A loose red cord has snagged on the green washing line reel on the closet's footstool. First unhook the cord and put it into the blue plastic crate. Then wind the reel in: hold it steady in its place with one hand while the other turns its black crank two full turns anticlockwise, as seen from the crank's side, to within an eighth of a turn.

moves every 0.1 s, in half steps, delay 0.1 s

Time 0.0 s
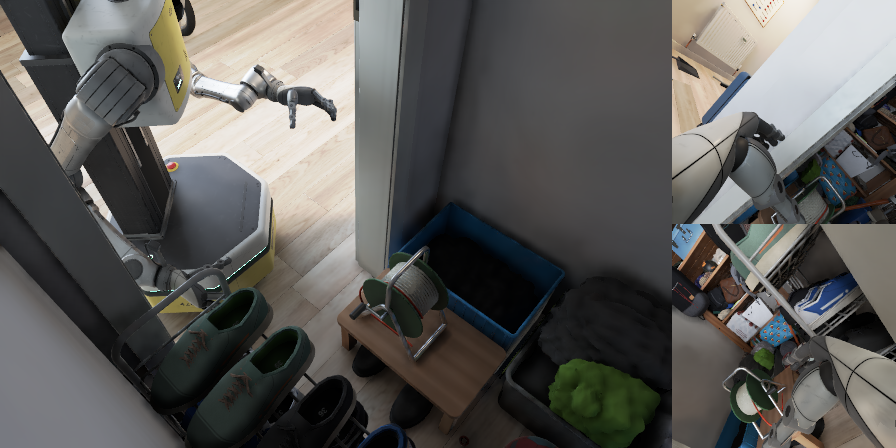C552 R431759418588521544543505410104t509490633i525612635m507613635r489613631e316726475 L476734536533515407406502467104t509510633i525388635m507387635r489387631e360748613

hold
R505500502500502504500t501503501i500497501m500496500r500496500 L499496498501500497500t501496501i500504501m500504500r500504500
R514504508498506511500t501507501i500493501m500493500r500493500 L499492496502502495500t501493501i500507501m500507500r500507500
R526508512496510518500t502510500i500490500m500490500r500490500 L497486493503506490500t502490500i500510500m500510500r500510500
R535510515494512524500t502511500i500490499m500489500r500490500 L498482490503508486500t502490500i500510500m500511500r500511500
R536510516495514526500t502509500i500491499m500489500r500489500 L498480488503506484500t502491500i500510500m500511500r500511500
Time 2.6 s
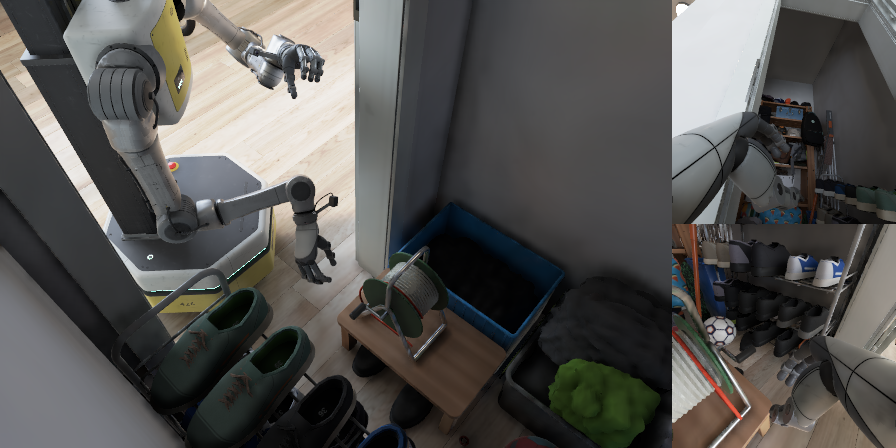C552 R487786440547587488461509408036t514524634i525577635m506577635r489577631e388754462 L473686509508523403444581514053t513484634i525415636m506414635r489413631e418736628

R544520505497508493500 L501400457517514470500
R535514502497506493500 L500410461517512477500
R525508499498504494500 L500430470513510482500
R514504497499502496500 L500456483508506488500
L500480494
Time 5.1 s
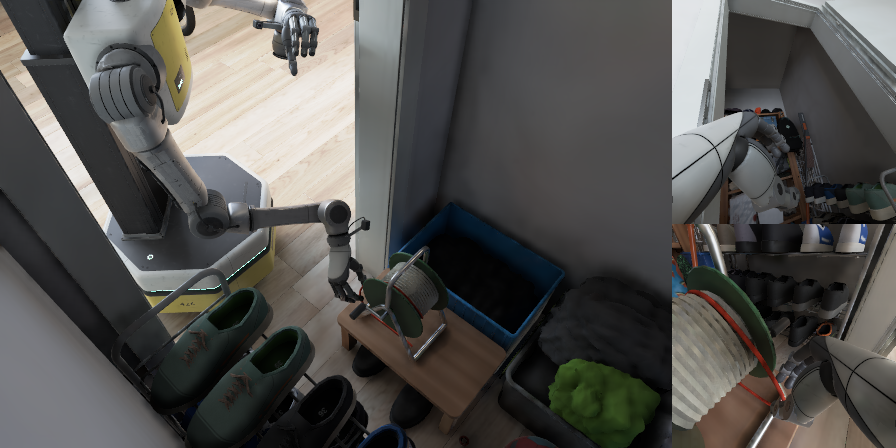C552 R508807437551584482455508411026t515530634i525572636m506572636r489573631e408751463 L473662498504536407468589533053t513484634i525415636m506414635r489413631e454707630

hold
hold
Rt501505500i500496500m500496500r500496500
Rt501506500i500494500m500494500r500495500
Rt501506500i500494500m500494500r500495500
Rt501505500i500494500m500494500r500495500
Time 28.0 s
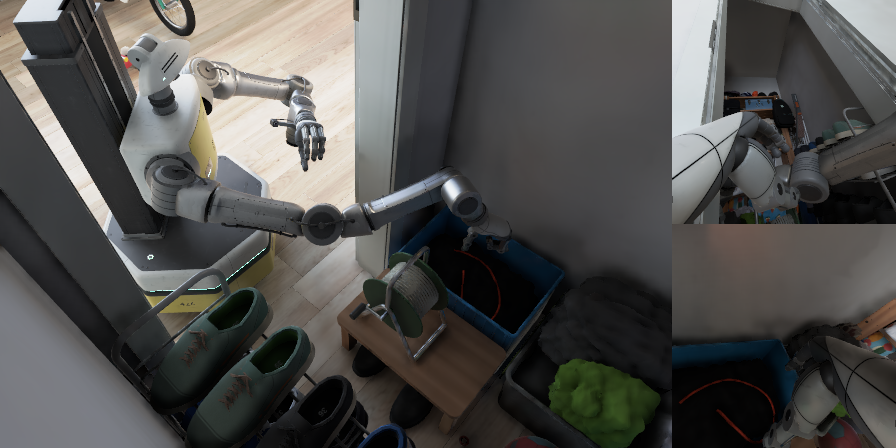C552 R592778451497600499600503492060t510498634i516603637m507547580r489544571e484746449 L474740498504538407469588535053t513484634i525415636m506414635r489413631e455783630

R469458441510514469500t502510500 L511492483515498499500
R467456434511516466500t502509500i500495499 L512490481516496498500
R467456434513516465500t501504500i500493500 L514490480516496498500
R464456432513518467500t501503500i500496500 L514488480516496498500
R461456431514520469500i500496500 L516488479518494497500
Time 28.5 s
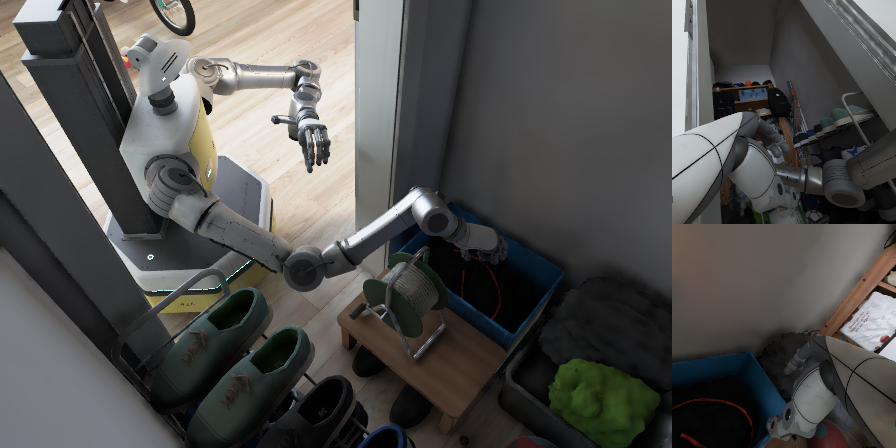C552 R585767436526596506595476479043t512511634i516593636m507547580r489543571e472764428 L477739493506550413468583545053t513484634i525415636m506414635r489413631e464768630

R460458432514520469500t499500500i500499500 L517488477518494497500
R460462432515522471500t501511499i501488499m500500498r500500498 L518488474519494499500
R460464434515524471500t500499500i500499500m500501500r500499500 L518490474519492499500
R458464434515526473500t500505500i500494500r500500501 L519488471519492499500
R454468434516528475500t499495500i499504500r500500501 L520488469517492500500
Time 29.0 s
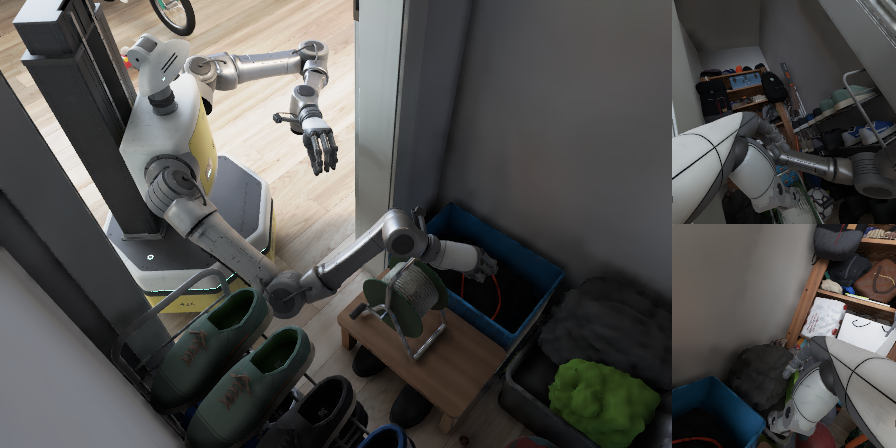C552 R576757418552585510579457457035t513515634i517587635m507547579r489543571e460776417 L482737487512563423466575557053t513484634i525415636m506414635r489413631e473747626

R450472435518530478500m500500501e483524494 L522488466517490500500e521416464
R449476438518530480500e471536496 L523492466519488499500e517416460
R445478439516532481500t500499500i500501500 L525492465519486499500e515420456
R443486440515534484500 L528494462518486502500
R438488444515534488500 L529492457515486501500
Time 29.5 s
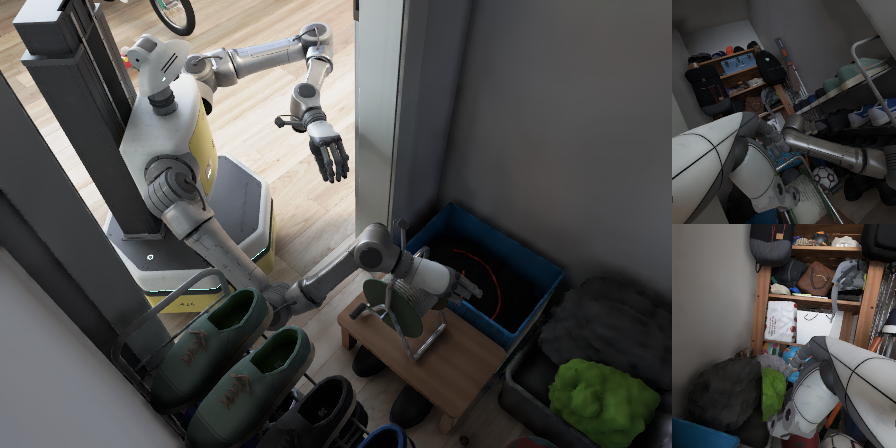C552 R564750401569572506555453431040t512512634i516589635m507547580r489543571e452786414 L489735478518575436459565565053t513484634i525415636m506414635r489413631e478726616

R435494445515536490500 L531494452515484501500
R427498448514538493500 L533498447513480500500
R417506450513538495500 L540500440511478500500
R408514453509536496500e464534501 L545504436507476497500
R400524461506532498500e451540499 L547508431504476494500e507494405
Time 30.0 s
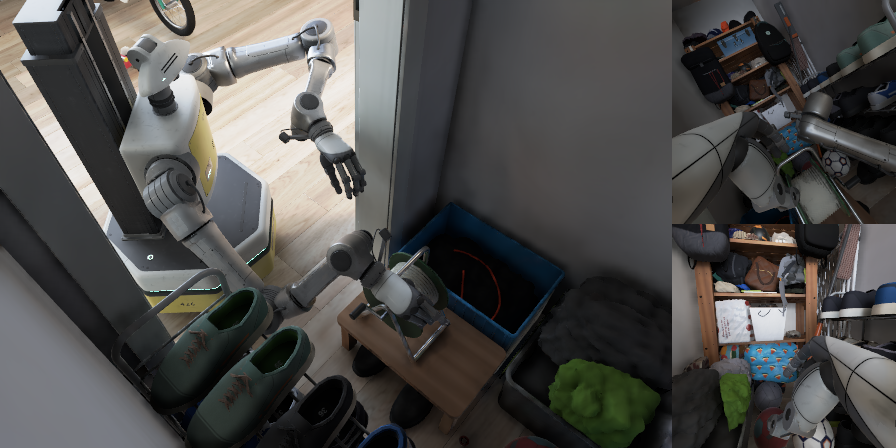C552 R547749388574567493529459414040t512512634i516589635m507547580r489543571e446794416 L498736466525582448449557565053t513484634i525415636m506414635r489413631e481713598

R397536477499524498500e435550499 L545514427501476491500
R397544494492516501500e419560500 L544514428498478488500
R400554512484506502500e401564503 L542520431494482485500
R404560529477496502500e381566508 L540518436492484484500
R414566545474488503500e368562511 L536522442491486482500
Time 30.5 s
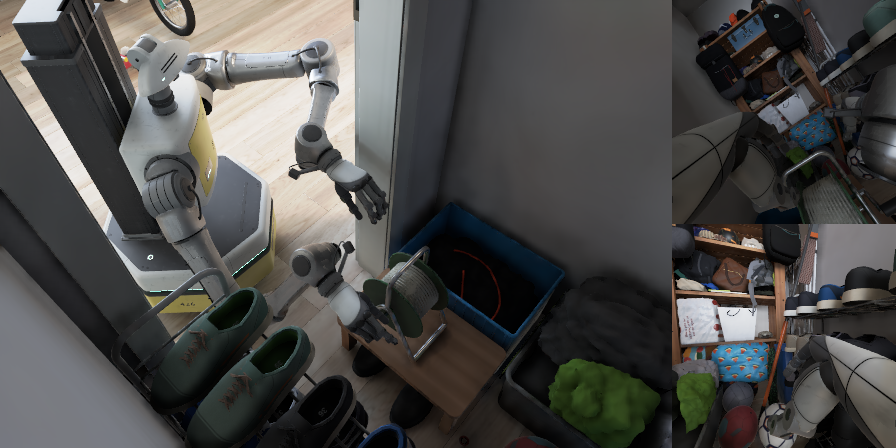C552 R519760383574564477513453412040t512512634i516589635m507547580r489543571e427807415 L512740447542579455442561554053t513484634i525415636m506414635r489413631e482715574

R423570557470484505500e358554515 L532520448492490479500
R430568563468482506500e357542517 L527520453492492479500
R437568566466480506500e358532521 L522518457493494481500
R446564567466478506500e366520525 L520518463494494483500
R451562568468478506500e376512527 L520516467496496482500
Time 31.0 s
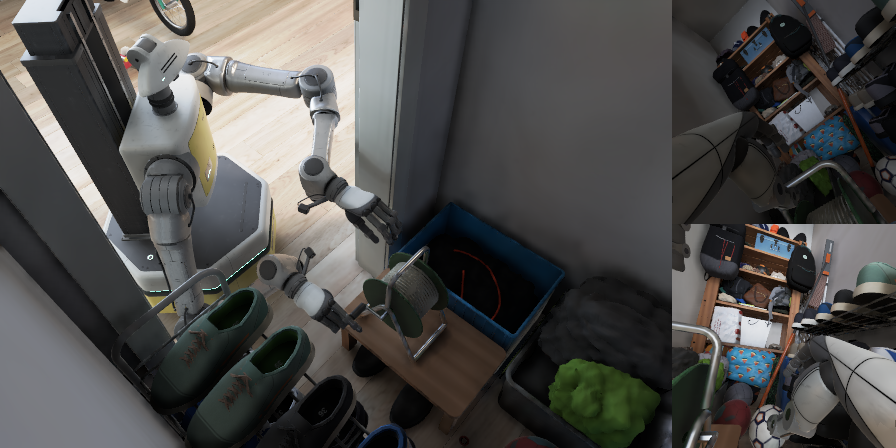C552 R500777398575559470526432432040t512512634i516589635m507547580r489543571e392820419 L521745434557569455448572546053t513484634i525415636m506414635r489413631e480726558

R460552560472480504500e398504523 L516512475496498484500
R471542547478484504500 L510510481496498489500
R483526530486490503500 L505504490
L500502496499500496500
R500502504
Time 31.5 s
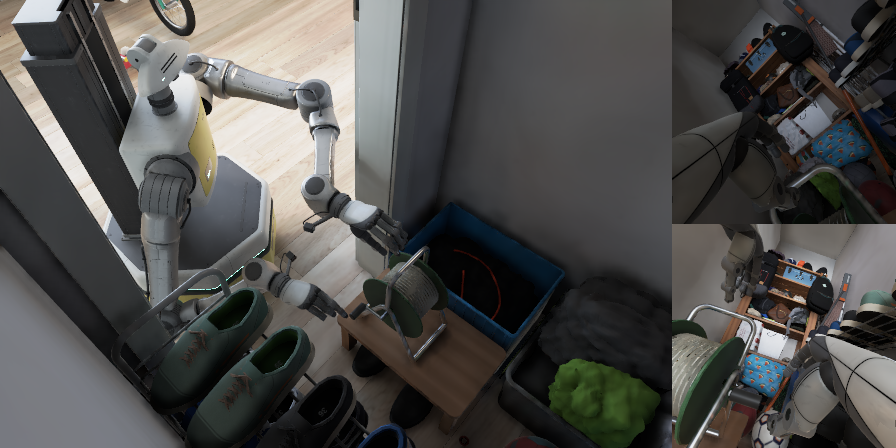C552 R492787409577555468536421450040t512512634i516589635m507547580r489543571e369821424 L524747428564562455455578543053t513484634i525415636m506414635r489413631e478732551

R501500502500498500500
hold
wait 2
L499496503
R502498499 L499494503
hold
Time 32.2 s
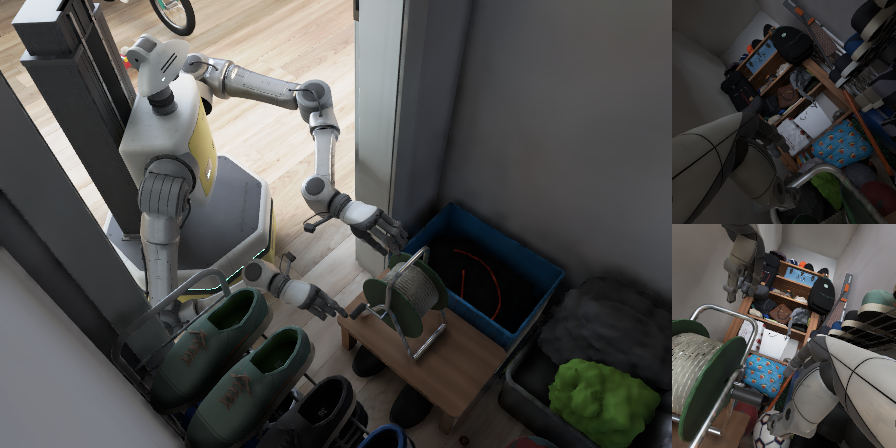C552 R492787409577555468536421451040t512512634i516589635m507547580r489543571e368821424 L524747429565561455455579543053t513484634i525415636m506414635r489413631e478733551

hold
R499496503t500499500 Li500501500
R502498512498494501500t500502500i500496500 L504502500t501496500i500505500m500504500r500504500
R510500520496488501500t500504500i500495500 L510510498t501495500i500506500m500505500r500505500
R527510522497484503500t500503500i500495500 L518518491i500506499m500505500r500505500
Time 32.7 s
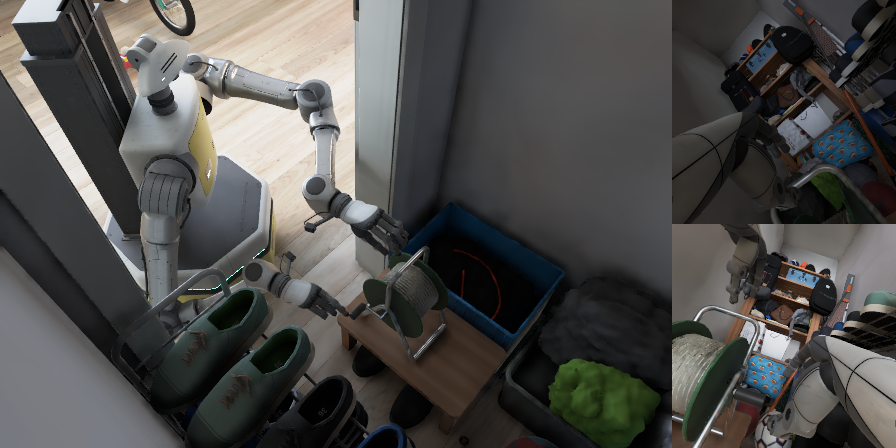C552 R493787410578555470538421452038t512513634i516587635m507547580r489543571e368821424 L525748429565561455455579543049t513482634i525418636m506416635r489415631e478733551

R541518519497484503500t500502500i500495500 L525522486t501496500i500506499m500505500r500505500
R540522511496488501500t500501500i500495500e521496488 L523524483501500502500t501496500i500506500m500505500r500505500e491502476
R530518501t500502500i500495500 L522520485m500505500r500505500e490486478
R522512496t500502500i500495500 L517514487t501497500i500504500m500505500r500505500e492488478
R520512497t501503500i500495500 L514512491t501496500i500505500m500505500r500505500e492494479
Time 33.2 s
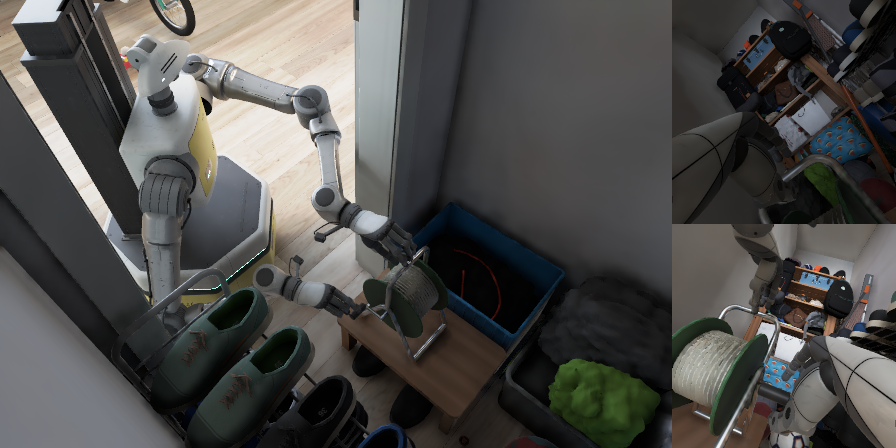C552 R501792414579556476543420458032t513516634i516581635m507547580r489543571e372820421 L531753425564562455455578543035t514476634i525426636m506423635r489423631e476734546

R518510496t501504500i500495500e511498507 L511506494i500505500m500505500r500505500e493492486
R516510496t501504500i500495500e511502502 L506504498t501496500i500505500m500505500r500505500e496492489
R509508496t501504500i500495500e508506499 L502504499t501496500i500505500m500505500r500505500e497498493
Rt501504500i500495500e504502500 Lt501496500i500505500m500505500r500505500e499498496
Rt501504500i500495500 Lt501496500i500505500m500505500r500505500
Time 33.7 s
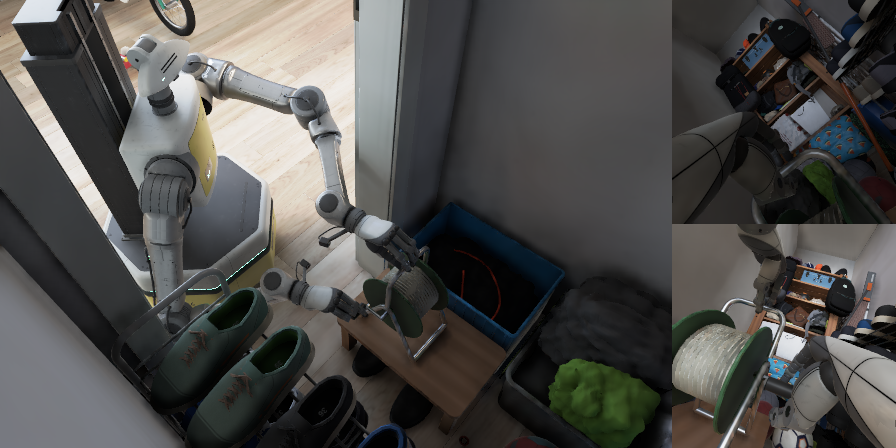C552 R506795412579556476543420458022t514521634i517573636m507547580r489543571e375821422 L533756423564562455455578543021t515470634i525434636m506432635r489431631e475732543

Rt501504500i500495500 Lt501496500i500506500m500505500r500505500
Rt501504500i500494500 Lt501496500i500501500m500505500r500505500
Rt500504500i500494500 Lt501496500m500505500r500505500
Rt501504500i501494500 Lt501496500m500500499r500505500
Rt501504500i501494500 Lt501496500r500505500
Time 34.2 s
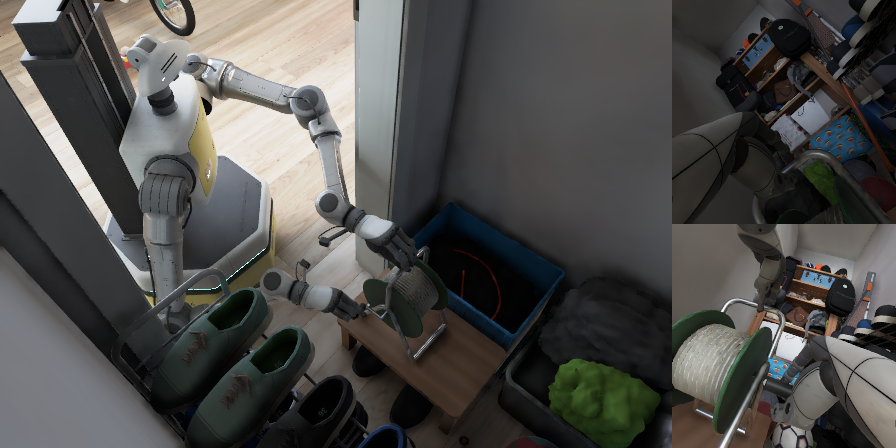C552 R506795412579556476543420458012t515527634i517565636m507547580r489543571e375821422 L533755423564562455455578543012t516465634i525436636m506437636r489439632e475732543

Rt501504500i501494500 L498502501t501490497i499508497m500506498r500502499
Rt501504500i500499499 L498506501t502475490i498517493m500511496r500505498
R501498502t501504500i500500499 L500510500t505463481i496524489m499515494r500508497
Rt501504500 L498510501t504463481m499515493r500508497
Rt501504500 L497510499t504464482i494524489
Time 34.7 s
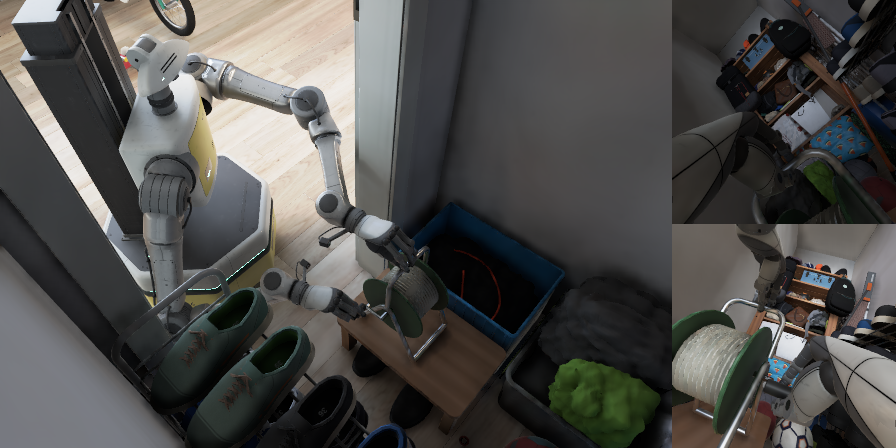C552 R506795412579556476543420458006t516533634i517562636m507547580r489543571e375821422 L533756423565562455455578543008t517461633i527438635m507437636r489439632e475732543

Rt500503499i500496499m500500499 L497512499t504465482m499516493
Rt500504499i501493498m500500496r500500497 Lt504465482
Rt500503499i501494498 Lt504465482i494525488r500509496
Rt500504499i501494498m500500497r500500497 Lt504466482
Rt500504499m500500497r500500497 Lt504466482
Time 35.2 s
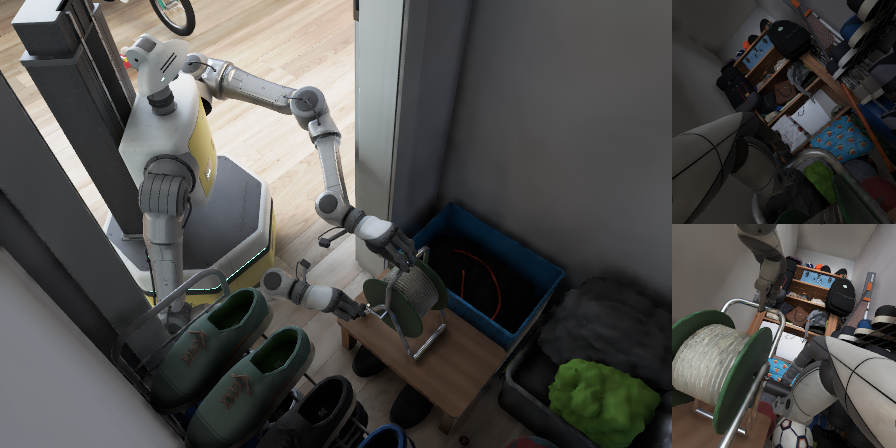C552 R506795412580556476543420458003t516534634i517561635m507548577r489543569e375821422 L533756423565561455456579543007t517460633i524437636m505437636r488439632e475733543

Rt500505499m500500497r500500497 L500510500t504466482
R502504499500498500500t500505499i501494498m500500497r500500497 Lt503466483i498526488r501508496
R507512497501498502500t500505499m500500497r500501498 L500512500t503466483
R507524497503498503500t500504499i501494498m500500497r500501498 Lt503466483
R507534497506500504500t500504499i501495499m500500497r500501498 Lt503466483r500507497
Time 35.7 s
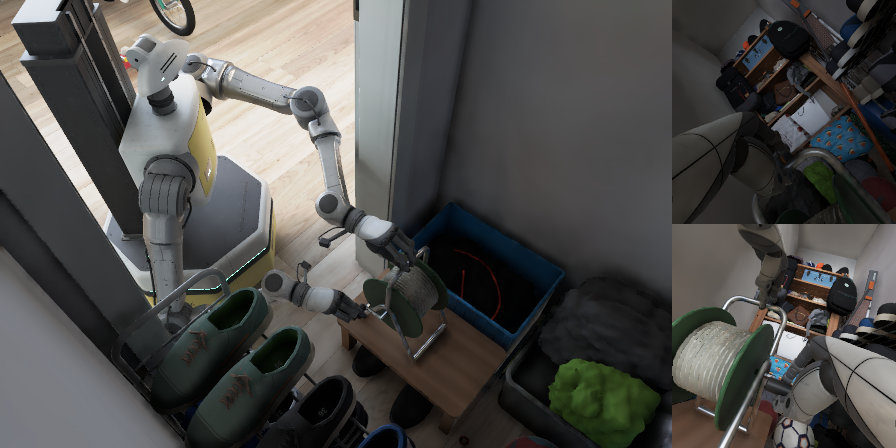C552 R507797412579556477544421458000t516537633i518558634m507548573r489544565e375821422 L533756423565561455456579543007t517460633i525437636m505436636r489439631e475733543

R510546492507500508500t500504499i501494499r500501498 Lt503466483m501517492
R516550485508500510500t500504499i501493498m500500498r500501498 Lt503466483
R523548476507500508500t500504499i501492497m500501498r500501498 Lt503466483
R529542470507500506500t500505498i502490496m500501498r500501498e521494488 Lt502466483
R536532465504500505500t499504499 Lt502466483
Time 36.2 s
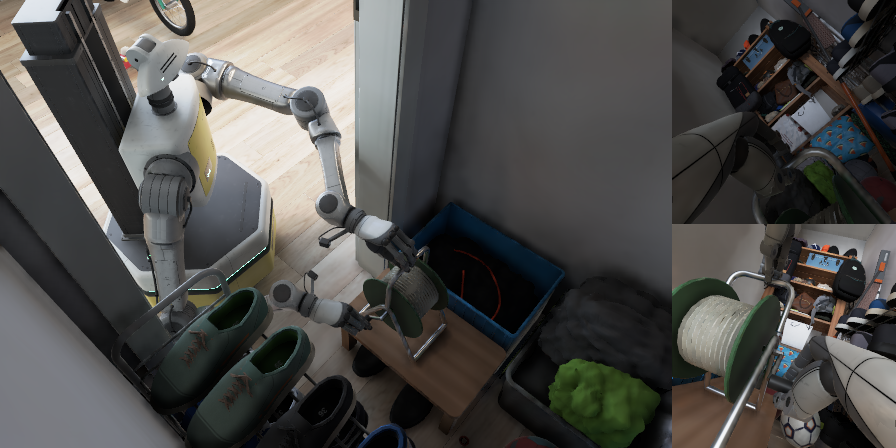C552 R511808408576562481549426453000t517541633i518557634m507549569r489546561e377822423 L533756424565561455455579543007t517460633i526437636m508436636r489438631e475733543

R541522461t499504499i501491497m500500499 Lt503466483
R544508458t500504499 Lt502466483
R544496458497500499500t500505498 Lt502466483
R542480459496500495500t500506498 L497514497t502466483
R537466463495500493500t500508498i501495499 Lt504465482i495524489m498515493r500505498
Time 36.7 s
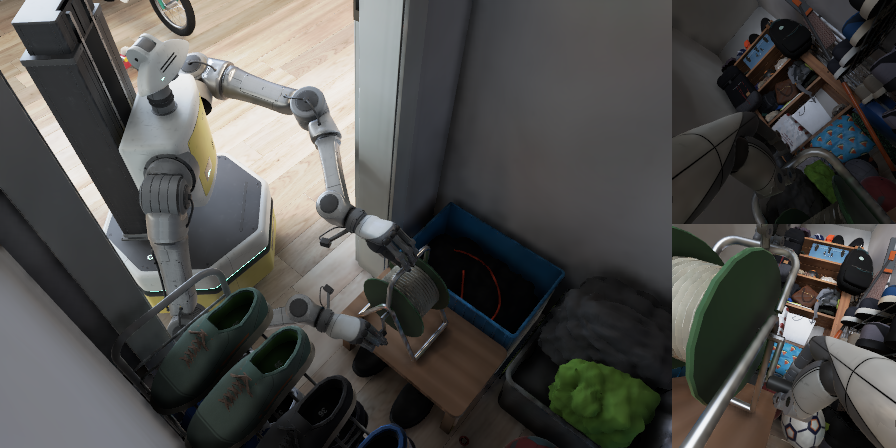C552 R522811398575563481550427453000t517540633i518553633m507549566r489546561e386820419 L534756424565561456455579542007t517460633i526437636m508436636r489438631e475733543

R531452469492500490500t500509497i500497499e534488483 L494512496t504465482
R523442476489500489500t500508497 Lt504465482
R514436486489500489500t501508497 Lt504465482m498516493
R507432495489500489500t501509497 L495510498t504465482i489523490
R496432506489500489500t501509497i501495498 Lt504465482
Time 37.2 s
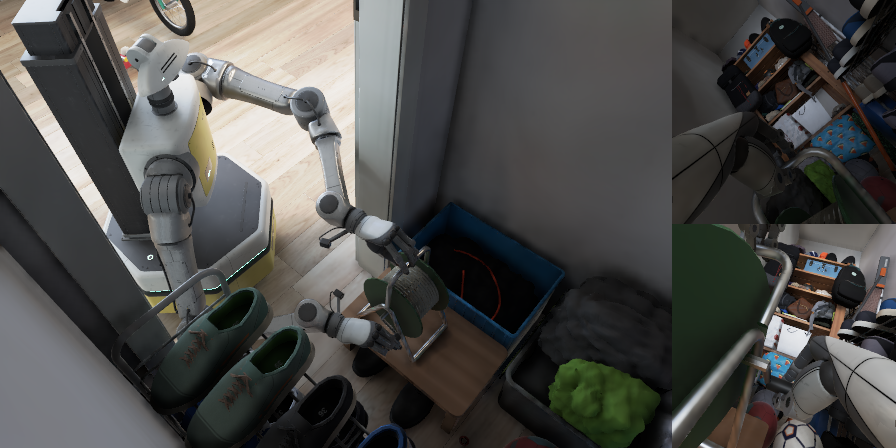C552 R529799391580555476543420459000t517540633i518554634m507549567r489546561e394818416 L534756424565561456455579542007t517460633i532438636m507436636r489437631e475733543

R486436514490500491500t501509497i501494498 Lt504465482
R477442524492500490500t500508498e488496492 L495512498t504465481
R469450531493500492500t500508498e481498494 Lt504465481i488523489
R463462537495500493500 L497512497t504465482
R458472541497498497500 Lt504466482
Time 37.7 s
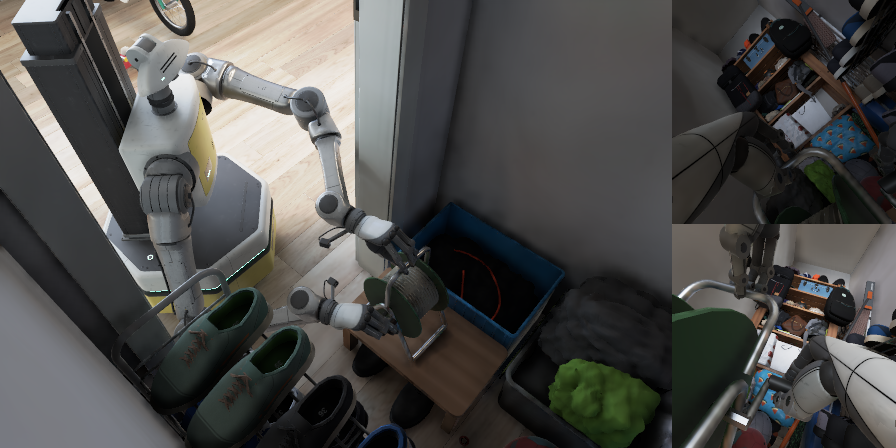C552 R524784395584547472537414465000t517541633i518556635m507549567r489546561e394816414 L534756424565561456455579542007t517460633i533438636m507436637r489437631e475733543

R455486545t500506498i501491497 Lt504465482
R453500545 Lt504465482
R454516543503500503500 Lt504465482i488523489
R457528540507500506500e458512520 L497512497t504465482
R464542535507500508500e460510519 L497514497t504466482m499517492
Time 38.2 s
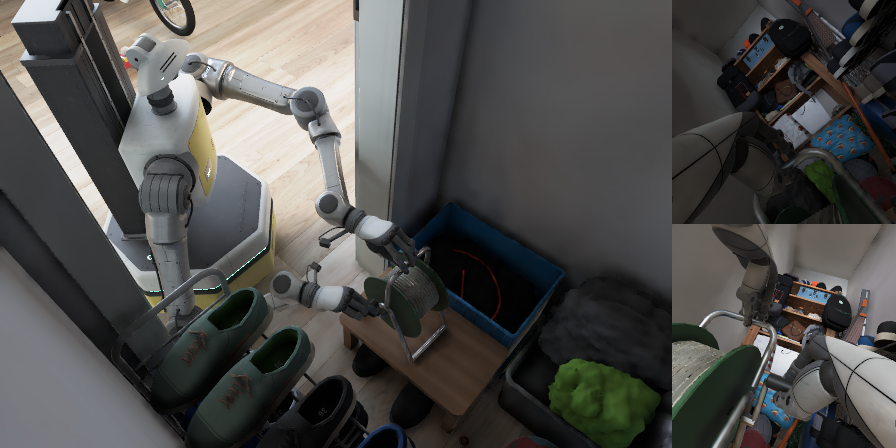C552 R513782406584547473537414465000t517542633i518556635m507549566r489546561e385818417 L533756424565561456455578543007t517459633i529437636m507435637r489437631e474733543

R471550530509500507500t500506498e463512522 Lt504466483i494525488
R478558521510500509500t500508497e468510523 Lt504467483
R488560513511498511500t500508497 Lt504467483
R498562505511498511500t500508498 L497514497t503467483
R506562498511500511500t500508498 Lt503467483
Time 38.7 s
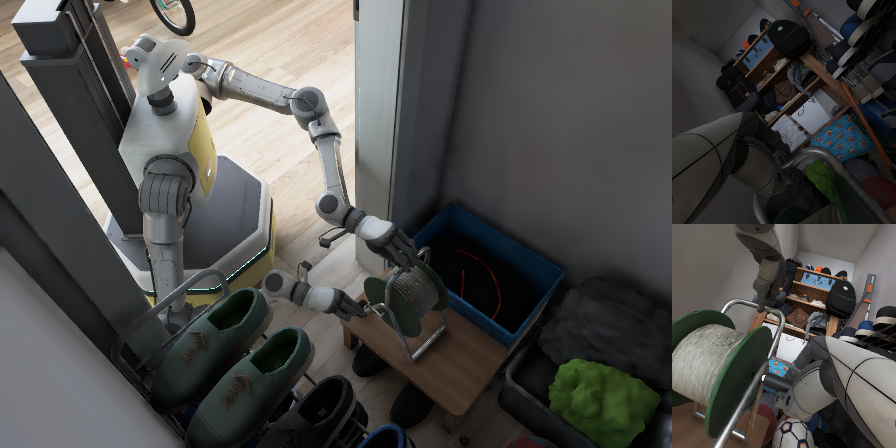C552 R507796412580556477544420459000t517542633i518554634m507549566r489546561e376821422 L533757424565561456456579543007t517459632i525436636m507435637r489436631e475733543

R515558488511500511500t500508498 Lt504466482r500506498
R525552480508500510500t500508497 Lt504466482
R532544471507500508500t500508497i501492497e523496487 Lt504466482
R539534466t500508497e532492482 Lt504467482r500506498
R544522462503500503500t500508497e537492480 Lt504467482
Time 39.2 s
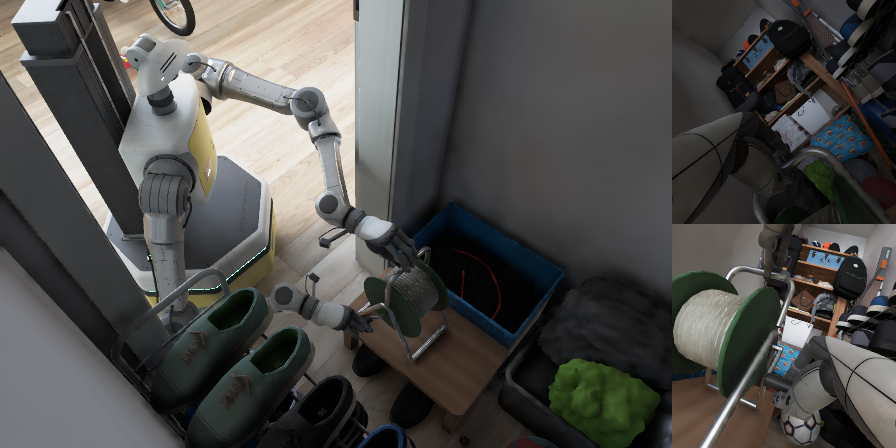C552 R512810407575563481550427453000t517541633i518555634m507549566r489546561e378822423 L533757424565561456456579543007t517459632i525436636m507435637r489436631e475733543

R545510460501500502500t500509497i501493498 Lt504467482
R545496460497500499500t500509497 Lt504467483
R545486462497500497500t500508497 Lt504467483r500505498
R542472465495500493500t500509497 Lt504467483
R537460469493500492500t500509497 Lt504467483
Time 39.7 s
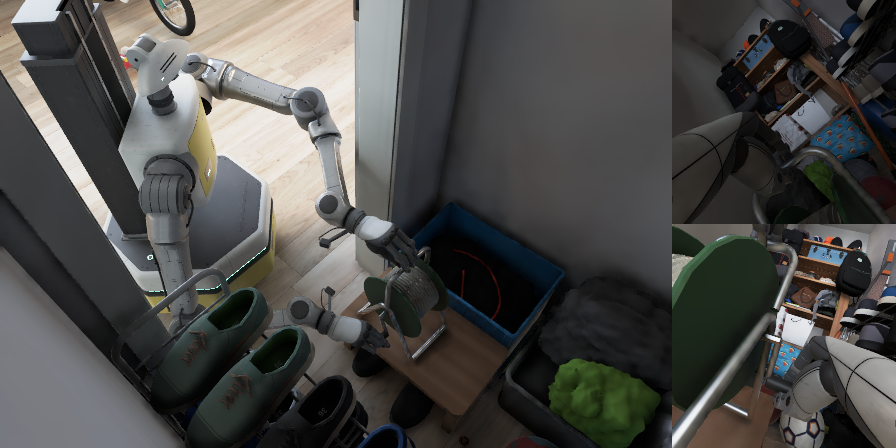C552 R522810397575563480549426454000t517540633i518554635m507549565r489546561e387820418 L533757424565561456456579543007t517458632i525436636m507434637r489435631e475733543

R529450474490500491500t501510497 Lt504467483r500505499
R521442482490500491500t501510497e526488484 Lt504467483r500504499
R512436491491500488500t501510497e518488485 Lt504467483
R503434501491500488500t501510497i501495498e511492489 Lt504467483
R490436512490498491500t501510497 L497512497t504467483
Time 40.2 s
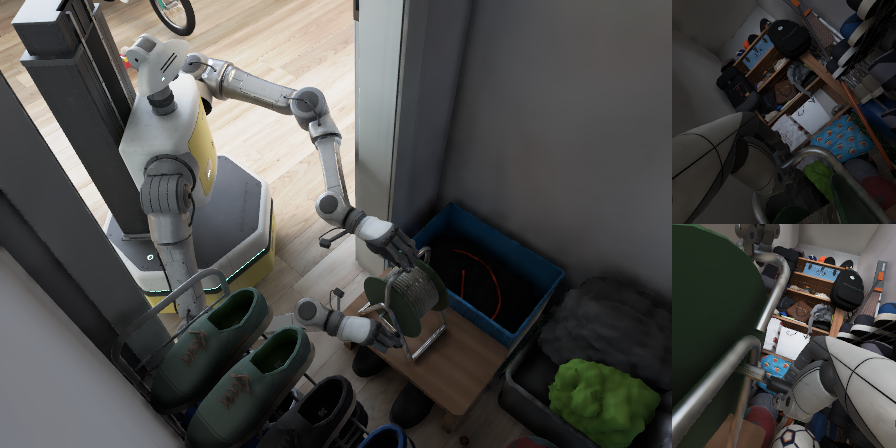C552 R529798391580555476543419459000t517539633i518554635m507549566r489546561e395817415 L534757424565561456455579543007t517458632i525436636m507434637r489435631e475733543

R480442520490498491500t501510497 L497514497t504467483
R472450528493500492500t501511496i501493497 Lt504467483
R466458534495500493500t501510497i501492497 Lt504467483
R459470539 Lt504467483
R454484543499500498500 Lt504467483
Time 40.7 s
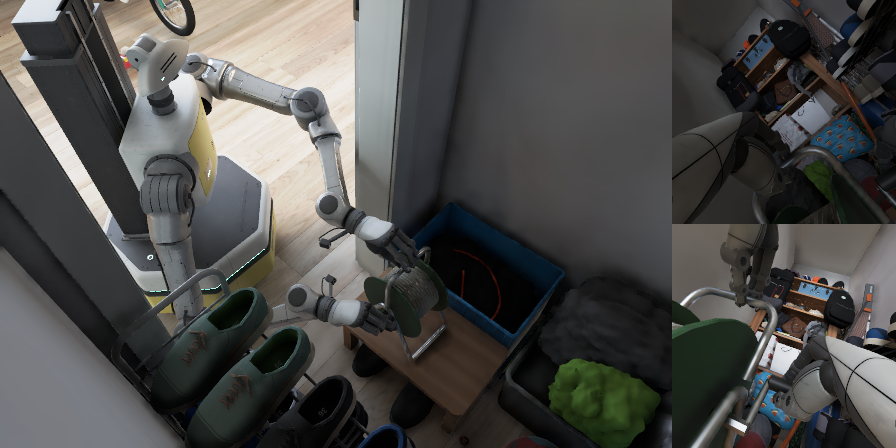C552 R523782397584546472536413466000t517541633i518556635m507549567r489546561e393817414 L534757424565561456456579543006t517458632i525436636m507434637r489435631e475734543

R452498544e459508511 Lt504467483
R454512543501500502500t500508497i502490496 Lt504467483
R457526540504500505500t500508497i502489496 L497514497t504467483
R460538536507500508500t500507497 Lt504467483
R469544526509498507500t500507498 Lt504468483
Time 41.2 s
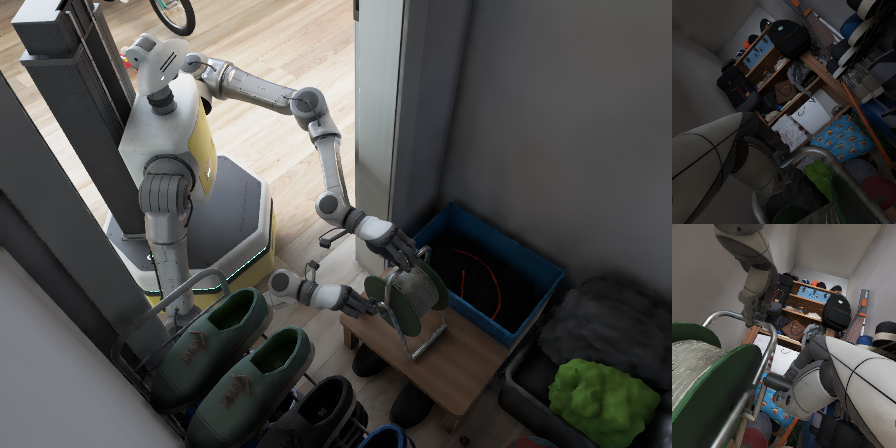C552 R512783408583548472537414465000t517542633i518556635m507549566r489546561e384819417 L534757424566561456456579543006t517458632i525436636m507434637r489434631e475734543

R477540519507498508500t500507497i501492497 Lt504468483
R486530514507500506500t500508498 L492508496t503470484r500508497
R493518509503500503500t500506498i501491497r500501500 L497496503t502475486i497521490m499507497r500504499
R498510505t500506498 L497500503t502475486r500503499
Rt500506498 L496502501t502474485
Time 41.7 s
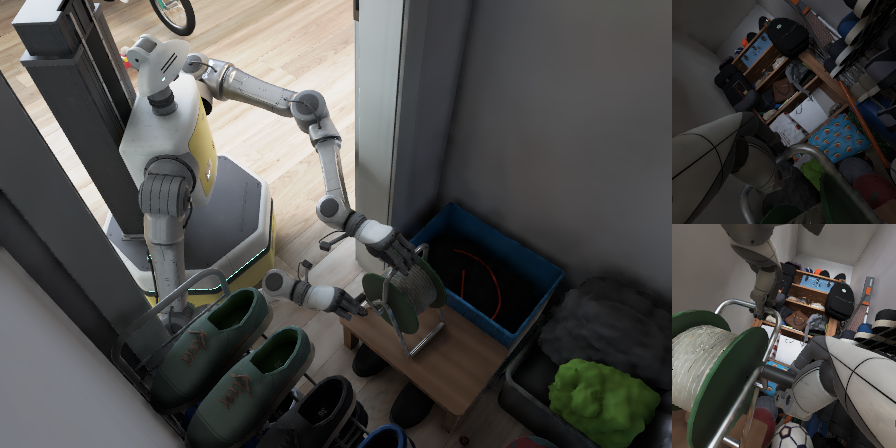C552 R507792411581553476542418460000t517542633i518554635m507549567r489547560e377821422 L533760423564562455455578543000t519450630i523442634m506447632r489438630e474735543

Rt500507498 L496504501t503474485i498522489m500506497
R498498501t500508498 L499506503t503474485i498523489m500506497
Rt500508498 Lt502475486
Rt500501500i500499500r500500499 Lt502475486m500506497r500503499
Rt500500499m500499502r500499501 Lt502476486i495524489m500506497
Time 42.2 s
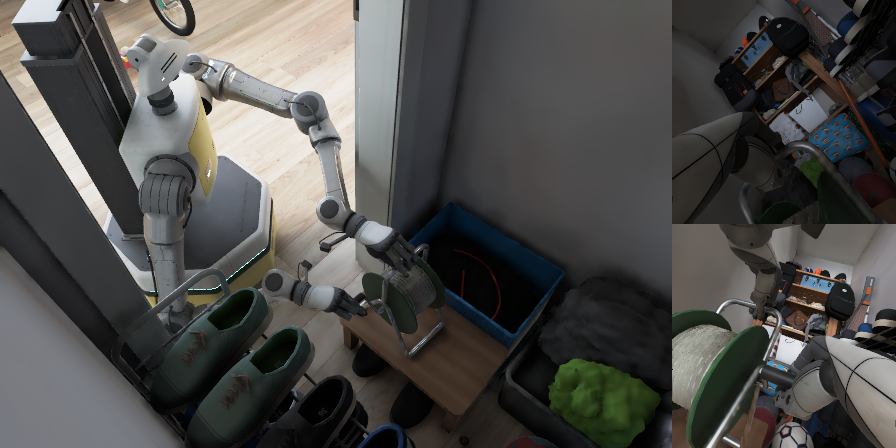C552 R507793412581553476542418460000t517542633i518554635m507549567r489547560e377821422 L533761423564562455454578543000t519447629i525441635m506449632r489438630e474736543

R498500507m500499504r500498503 Lt502476486
R497502516t500501500i501497499m500499504r500498504 Lt502476486m500507498r500503499
R498510522m500499503r500499503 Lt502475485i494524488m499507497
R496518523t501506499i501493498m500500503 Lt503474485i494524488
R497524520t500503499i500497499m500500502 Lt503474485i494525489m499506497r500502500
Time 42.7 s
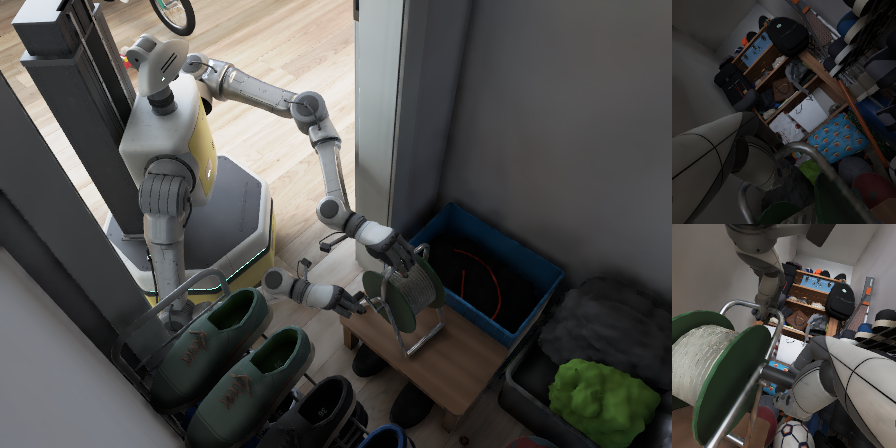C552 R507794414581553476542418460000t517540634i519554635m507547571r489545564e376822425 L533761423564562455454578543000t519447629i526442635m505451632r489440629e474736543

R498526511 Lt503475485
R500520506t501504500i501496499 Lt502477487i494523489m501503499
R499510503t501509498i502492497r500500501 Lt501482491i495520491m501501500
Rt501509498i501492497m500500499r500500499 Lt501485493i496518492m501500500
Rt501510497i501491496m500500497r500501497 Lt502480490i494519492m500502500
